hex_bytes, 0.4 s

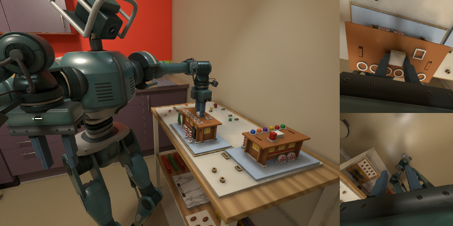R -225 224 286, 0 100 0, -100 0 -7, 40. L 141 312 756, 0 100 0, 33 0 -95, 32. Base. Camera 446, 0 38 92, 100 0 0

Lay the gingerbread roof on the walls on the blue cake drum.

800800800800800800A3080080082E8017FF7F2C1B800800800
